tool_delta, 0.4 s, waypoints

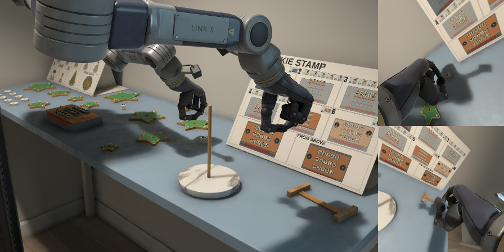R 188 294 766, 0 100 0, 87 0 49, 11, tips 18 28 107, 18 64 108, 6 45 63, -10 43 56, -22 42 51. L 11 385 1110, 0 100 0, -66 0 -75, 11, tips 18 -28 107, 18 -64 108, 6 -45 62, -10 -42 56, -22 -42 50. Base. Camera 473, 0 34 94, 100 0 0

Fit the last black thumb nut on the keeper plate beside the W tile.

R584471433500501443489t500508497i502490495m500500500r500500500l500500500 L500500500500500500489t500492496i501510495m500500500r500500501l500500500 B500500500
